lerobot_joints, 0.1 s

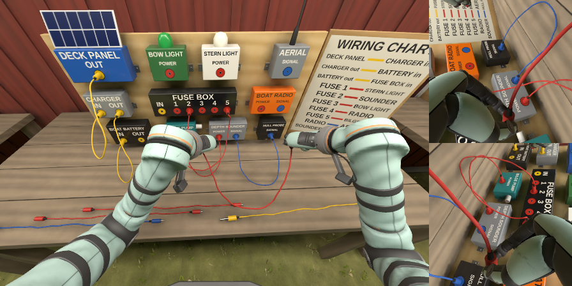R joints 33 35 5 131 84 -114 -8, 493 -241 224, 62 -25 -74, 38 93 0, 3, tips 13 28 105, 14 48 106, 6 38 53. L joints 49 9 -25 127 59 -134 21, 478 41 225, 59 32 -74, -45 89 2, 3, tips 13 -29 104, 13 -51 105, 6 -38 53. Torso joints 232. Base. Head 0 36. Camera 152 -2 561, 72 0 -70, 0 -100 0
{"right_j1.pos": 32.9, "right_j2.pos": 34.6, "right_j3.pos": 5.1, "right_j4.pos": 131.2, "right_j5.pos": 84.0, "right_j6.pos": -114.3, "right_j7.pos": -7.6, "right_grip.pos": 3, "right_thumb_x.pos": 12.5, "right_thumb_y.pos": 27.5, "right_thumb_z.pos": 104.8, "right_index_x.pos": 13.7, "right_index_y.pos": 47.7, "right_index_z.pos": 105.9, "right_middle_x.pos": 5.6, "right_middle_y.pos": 38.1, "right_middle_z.pos": 52.9, "left_j1.pos": 48.7, "left_j2.pos": 9.1, "left_j3.pos": -25.3, "left_j4.pos": 127.1, "left_j5.pos": 59.2, "left_j6.pos": -134.4, "left_j7.pos": 20.9, "left_grip.pos": 3, "left_thumb_x.pos": 12.7, "left_thumb_y.pos": -28.9, "left_thumb_z.pos": 104.1, "left_index_x.pos": 13.3, "left_index_y.pos": -50.9, "left_index_z.pos": 105.1, "left_middle_x.pos": 5.6, "left_middle_y.pos": -37.5, "left_middle_z.pos": 52.7, "t1.pos": 232.3, "forward.pos": 0.0, "left.pos": 0.0, "turn_left.pos": 0.0, "pan.pos": -0.1, "tilt.pos": 36.1}

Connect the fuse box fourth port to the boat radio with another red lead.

{"right_j1.pos": 36.6, "right_j2.pos": 33.0, "right_j3.pos": 4.9, "right_j4.pos": 123.0, "right_j5.pos": 87.0, "right_j6.pos": -111.3, "right_j7.pos": -17.7, "right_grip.pos": 0, "right_thumb_x.pos": 15.8, "right_thumb_y.pos": 49.5, "right_thumb_z.pos": 96.6, "right_index_x.pos": 17.4, "right_index_y.pos": 25.6, "right_index_z.pos": 95.8, "right_middle_x.pos": 5.6, "right_middle_y.pos": 38.1, "right_middle_z.pos": 52.8, "left_j1.pos": 52.4, "left_j2.pos": 14.0, "left_j3.pos": -25.2, "left_j4.pos": 120.1, "left_j5.pos": 60.8, "left_j6.pos": -119.6, "left_j7.pos": 11.0, "left_grip.pos": 0, "left_thumb_x.pos": 13.7, "left_thumb_y.pos": -39.9, "left_thumb_z.pos": 101.1, "left_index_x.pos": 14.3, "left_index_y.pos": -39.9, "left_index_z.pos": 101.1, "left_middle_x.pos": 5.6, "left_middle_y.pos": -37.6, "left_middle_z.pos": 52.7, "t1.pos": 233.0, "forward.pos": 0.0, "left.pos": -0.1, "turn_left.pos": 0.0, "pan.pos": -0.3, "tilt.pos": 36.0}
